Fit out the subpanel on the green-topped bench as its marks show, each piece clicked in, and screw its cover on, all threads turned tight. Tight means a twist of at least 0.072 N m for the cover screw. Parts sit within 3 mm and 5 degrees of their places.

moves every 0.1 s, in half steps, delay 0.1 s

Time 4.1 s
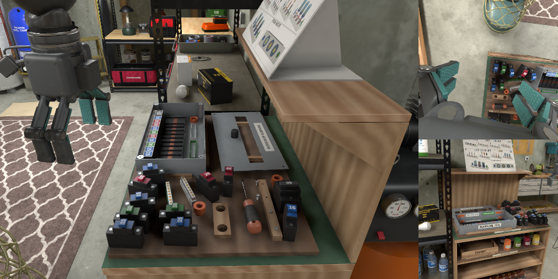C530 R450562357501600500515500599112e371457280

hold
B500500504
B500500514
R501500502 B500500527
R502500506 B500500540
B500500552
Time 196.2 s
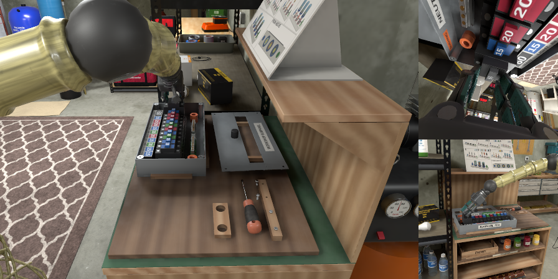C530 R469607515498571571400500497041e467524361

R498520501
R498512501
hold
hold
R500508500
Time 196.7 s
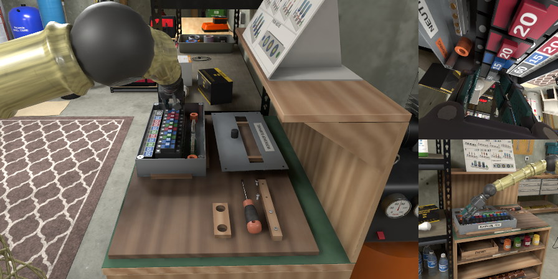C530 R469612515498570571400500497041e467526363

R499514503
R499520503
R499526504
R499530504
hold
R499522503
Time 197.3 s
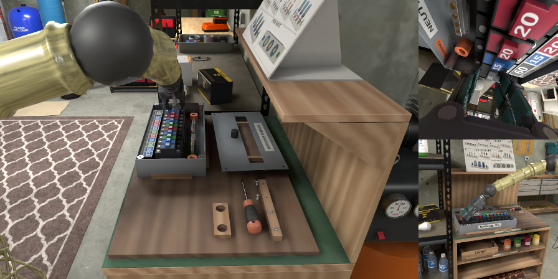C530 R469612515498570571400500497041e467526363

R498512501
R500506500
R499500498
R499496498
hold
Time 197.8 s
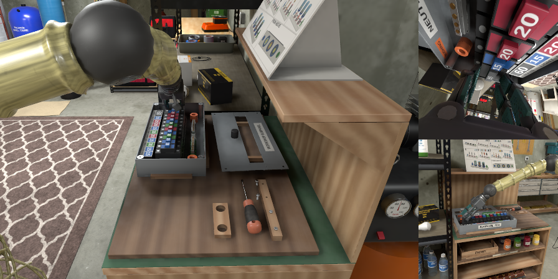C530 R469612515498570571400500497041e467526363

hold
R499496498498500501510
R499496498498500501507
hold
hold
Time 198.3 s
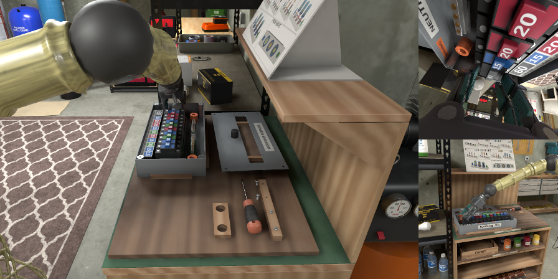C530 R469611515498570571400500497048e467525363

hold
hold
R498500501
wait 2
R498486501
R502472499497500499500e500496494
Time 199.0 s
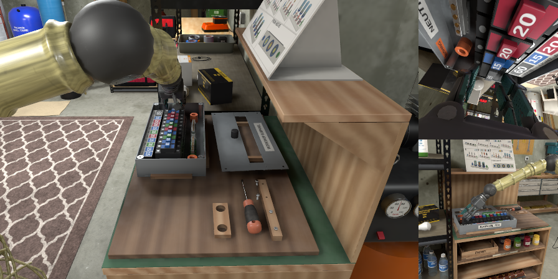C530 R469611515498571571400500497048e467525363

R516464490488498496500e499490490
R533466480476498494500
R558472467459496491500
R576482456445494488491
R584490449438492486500e479470561
